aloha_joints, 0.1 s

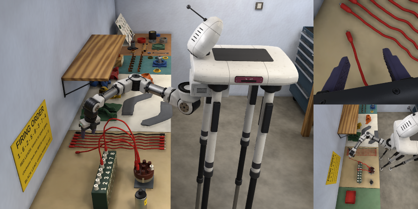R joints 31 98 -89 94 82 -93 -75, 812 110 143, 24 -17 -96, -67 -74 -4, 60. Torso joints 667. Base. Camera 344 1630 1202, 4 -87 -49, -100 -5 0
[0.548, 1.715, -1.557, 1.636, 1.425, -1.616, -1.313, 0.54, 0.667, 0.000, 0.000, 0.000]

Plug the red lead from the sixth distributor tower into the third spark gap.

[0.495, 1.672, -1.611, 1.542, 1.283, -1.521, -1.543, 0.54, 0.666, 0.000, 0.000, 0.000]
